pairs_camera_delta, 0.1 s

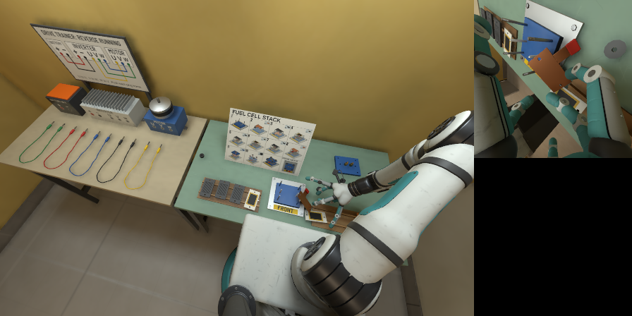R 385 200 905, -64 43 63, 57 82 1, 144, tips 0 -119 127, 44 -15 147, -2 -3 136, -69 95 130, -43 -14 147. Base. Camera 964, 0 -51 -86

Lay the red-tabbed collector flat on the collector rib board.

position x=-6 y=+5 z=+7 rotation rx=+0.1 ry=+0.2 rz=-0.3 grip=+1 thumb thumb_x=+0 thumb_y=+0 thumb_z=+1 index index_x=+0 index_y=+1 index_z=+0 middle middle_x=+0 middle_y=+0 middle_z=+0 ring ring_x=+0 ring_y=+1 ring_z=-1 little little_x=+0 little_y=+1 little_z=+0 | base forward=+0 left=+0 turn_left=+0.0
